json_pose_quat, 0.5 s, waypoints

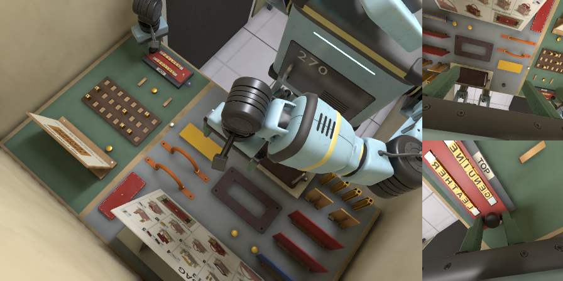R 214 -548 45, 1 1 -100, 93 -37 1, 34. L 459 -60 398, 0 0 -100, 0 -100 0, 110. Base. Camera 726 27 1115, -33 -17 -93, -63 77 9
{"right": {"position": [0.214, -0.548, 0.045], "rotation": [0.001, -0.826, -0.563, -0.009], "gripper": 0.034}, "left": {"position": [0.459, -0.060, 0.398], "rotation": [0.000, 1.000, 0.001, 0.000], "gripper": 0.110}, "base": [0.000, 0.000, 0.000]}

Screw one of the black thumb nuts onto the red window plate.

{"right": {"position": [0.216, -0.548, 0.045], "rotation": [-0.004, -0.419, -0.908, -0.006]}, "left": {"position": [0.459, -0.060, 0.399]}}
